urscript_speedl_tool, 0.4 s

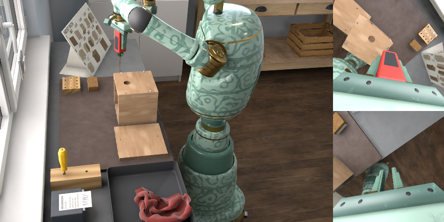R -49 928 2013, -3 100 -1, 17 2 99, 20. L -160 856 1649, -3 100 0, -64 -2 77, 42. Base. Camera 1215, 3 59 80, 100 -6 0

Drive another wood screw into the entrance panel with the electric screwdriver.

speedl(in_tool([0.000, 0.000, 0.000, 0.00, 0.00, 0.00]), a=5) # right
rq_move(208) # right
speedl(in_tool([0.001, 0.000, -0.015, 0.00, 0.00, 0.00]), a=5) # left
rq_move(181) # left
set_base([0.000, 0.000, 0.000])
